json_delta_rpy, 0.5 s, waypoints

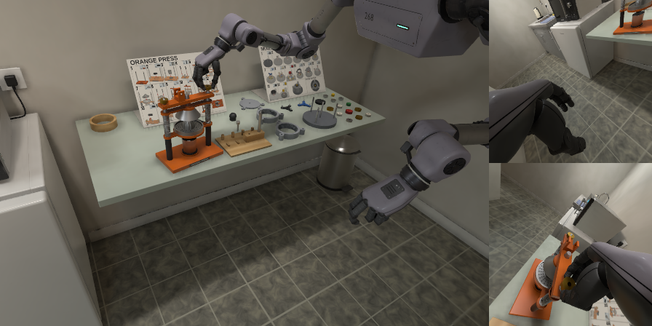R 448 -384 1054, 2 3 -100, 100 8 2, 20, tips 14 27 124, 22 62 126, 5 62 125, -12 42 56, -28 40 51. L 200 256 947, -14 -15 -98, -99 10 12, 59, tips 15 -9 124, 24 -84 125, 5 -84 126, -11 -40 66, -27 -37 60. Base. Camera 713 649 1479, -31 -75 -58, -94 35 6

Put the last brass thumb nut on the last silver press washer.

{"right": {"position": {"x": 0.0, "y": -0.1, "z": -6.7}, "rotation": {"roll": 0.0, "pitch": 0.0, "yaw": -1.0}, "grip": 0.06, "thumb": {"thumb_x": 3.0, "thumb_y": 20.7, "thumb_z": -6.0}, "index": {"index_x": -1.0, "index_y": -11.8, "index_z": -4.0}, "middle": {"middle_x": 0.0, "middle_y": -9.9, "middle_z": -4.1}, "ring": {"ring_x": 0.0, "ring_y": 1.0, "ring_z": 0.0}, "little": {"little_x": 0.0, "little_y": 1.0, "little_z": 0.0}}, "left": {"position": {"x": 0.1, "y": 0.1, "z": 0.1}, "thumb": {"thumb_x": 0.0, "thumb_y": -0.2, "thumb_z": 0.0}, "index": {"index_x": 0.3, "index_y": -0.4, "index_z": 0.0}, "middle": {"middle_x": 0.0, "middle_y": 0.1, "middle_z": 0.0}, "ring": {"ring_x": -0.3, "ring_y": -0.6, "ring_z": -0.7}, "little": {"little_x": -0.2, "little_y": 0.0, "little_z": -0.3}}}
